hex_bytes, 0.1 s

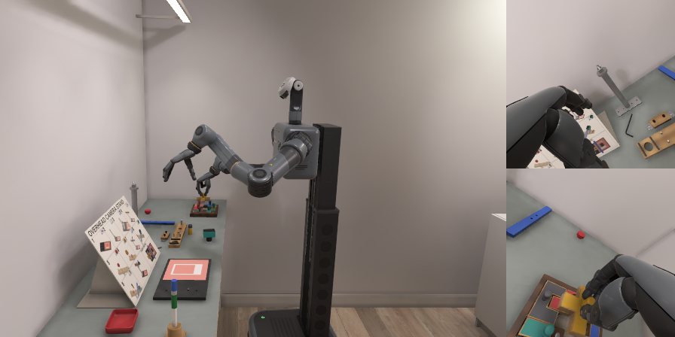R -272 598 2115, 0 100 -1, -99 0 15, 7, tips 17 35 123, 25 58 125, 6 58 125, -14 43 56. L -306 381 1591, 0 100 0, 99 0 13, 96, tips 17 13 122, 29 -106 123, 6 -107 125, -18 -107 121. Base. Camera 716, 1 20 98, 100 -3 0

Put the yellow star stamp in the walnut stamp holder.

7B57EE83A800800800FFF7FD7EA803800800800800800800800800800800800800800800800000800800800800800800800800800800800800800800800
